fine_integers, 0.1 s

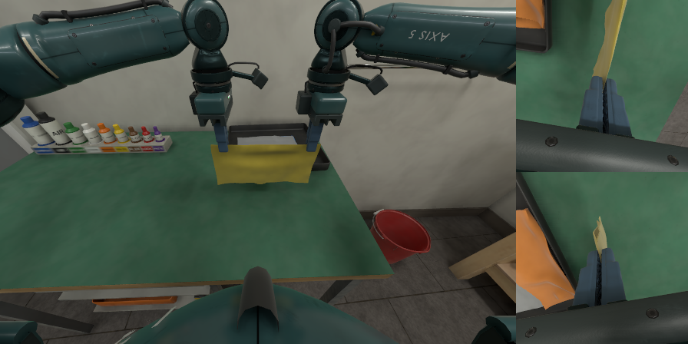R 450 -122 184, -1 0 -100, -100 0 1, 2. L 447 78 185, -1 -1 -100, -100 0 1, 2. Base. Head 0 41. Camera 113 0 398, 75 0 -66, 0 -100 0
45026,-12206,18420,22137,-22236,-72,245,44729,7806,18484,22108,-22150,-33,224,0,0,0,-5,7222

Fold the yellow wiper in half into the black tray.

45048,-12225,18404,22124,-22229,-62,0,44765,7856,18460,22103,-22148,-42,0,93,-1581,-20,12,7229
